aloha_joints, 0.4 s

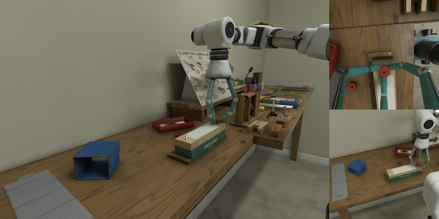R joints 111 36 -97 120 -78 86 116, 378 -47 73, 0 0 -100, -84 55 0, 20, tips 0 -16 199, 14 8 198, -16 9 199. Torso joints 291. Camera 90 526 256, 67 -71 -22, -73 -68 -3
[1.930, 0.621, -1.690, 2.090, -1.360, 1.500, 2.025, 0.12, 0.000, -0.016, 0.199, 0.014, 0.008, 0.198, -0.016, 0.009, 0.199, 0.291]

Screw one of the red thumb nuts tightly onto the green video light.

[1.975, 0.610, -1.746, 2.085, -1.338, 1.457, 2.796, 0.14, 0.000, -0.017, 0.199, 0.016, 0.009, 0.198, -0.018, 0.009, 0.199, 0.292]
